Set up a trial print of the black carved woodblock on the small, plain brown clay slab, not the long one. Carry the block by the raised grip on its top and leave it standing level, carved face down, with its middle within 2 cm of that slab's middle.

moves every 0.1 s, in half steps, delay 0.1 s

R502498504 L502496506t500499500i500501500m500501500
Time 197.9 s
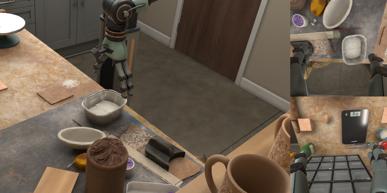C534 R314621569500600500569500428126t500425646i512574647m488574647e369584622 L495645481500600500431500572126t500575645i512426647m488426647e555559526

L507496501500504500500t500491500i500509500m500509500
L515496495501512497500t500488500i500512500m500512500
L527496486503522497500t500489500i500511500m500511500
L535498480503530497500t500492500i500511500m500511500
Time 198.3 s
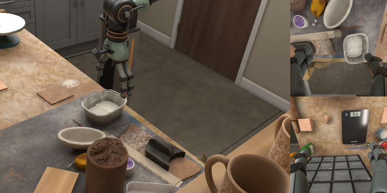C534 R314621569500600500569500428126t500425646i512574647m488574647e369584622 L496645480501600501435500576112t500565646i512436647m488436647e555558526

L546498476505536496500t500493500i500511500m500511500
L552498473505542496500t500494500i500511500m500511500
R500498504 L555498470506544498500t500494500i500511500m500511500
L555498472506546498500t500494500i500511500m500511500
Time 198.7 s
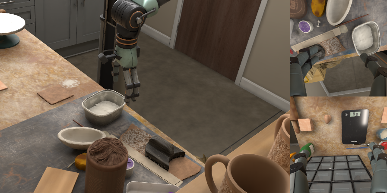C534 R314621569500600500569500428126t500425646i512574647m488574647e369584622 L504646475504600504454499589093t500557646i512448647m488448647e555558526

L555500472504546498500t500493500i500511500m500511500
L556502474504546498500t500492500i500511500m500511500
L555508476504546500500t500491500i500512500m500512500
L554512479503546503500t500491500i500505500m500505500
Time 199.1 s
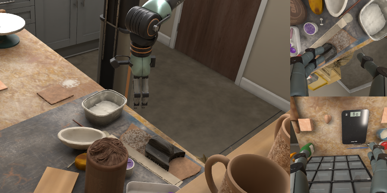C534 R314621569500600500569500428126t500425646i512574647m488574647e369584622 L515646468506600505485496599072t500549646i512460647m488460647e555558526

L553520481502546504500t500491500i500505500m500505500
L550526485500546504500t500490500i500504500m500504500
L547532488498546505500t500500499i500502499m500502499
L547536488496546506500t500490498i500510498m500510498
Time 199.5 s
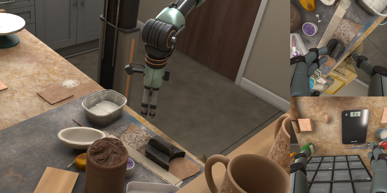C534 R314621569500600500569500428126t500425646i512574647m488574647e369584622 L527652463505600505521494598052t500537646i512468647m488468647e555563527

L544536490496544506500t500495500i500501500m500501500
L538534492496540506500t500495500
L533530495497534503500t500494499i500503500m500503500
L527526497497528503500t500499500i500498500m500498500
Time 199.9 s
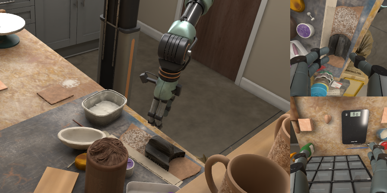C534 R314621569500600500569500428126t500425646i512574647m488574647e369584622 L535659460502600503547497588043t500532645i512472646m488472646e555569529

L522520499496524502500
L517514499496518502500i500497500m500497500
L512508502498512501500
hold
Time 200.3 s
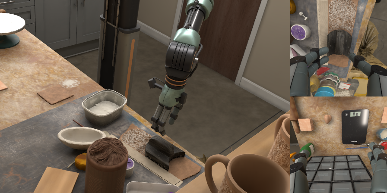C534 R314621569500600500569500428126t500425646i512574647m488574647e369584622 L539664459500600501561499579043t500530645i512470646m488470646e554574531

hold
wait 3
L500494504
L501492506
hold
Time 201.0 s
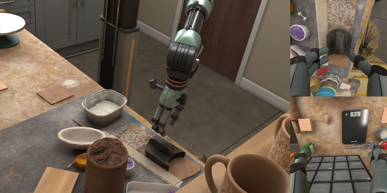C534 R314621569500600500569500428126t500425646i512574647m488574647e369584622 L540665459500600501563499578044t500531645i512470646m488470646e553574531

L501496506
hold
L500496504
L500500504
L502512504
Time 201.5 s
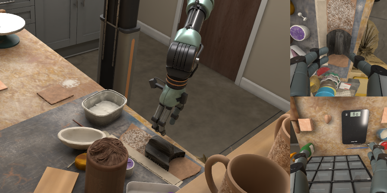C534 R314621569500600500569500428126t500425646i512574647m488574647e369584622 L540664459500600501563499578044t500531645i512470646m488470646e554573531

L502528504498500501500
L504542505
L503550503
L502548504
